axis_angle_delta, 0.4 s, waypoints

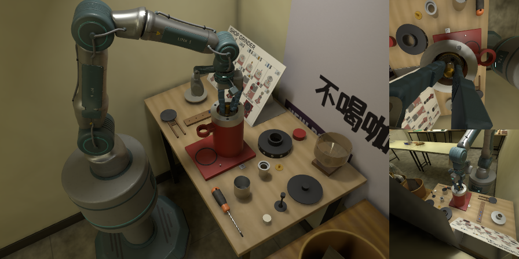R 494 -72 240, -3 0 -100, -96 28 3, 20. Base. Camera 206 -814 980, 15 67 -73, 94 -32 -10

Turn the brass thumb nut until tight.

position: 0.7 0.8 0.0; rotation: 0.01 0.00 -1.00 57.2; gripper: 1.3
base: 0.0 0.0 0.0
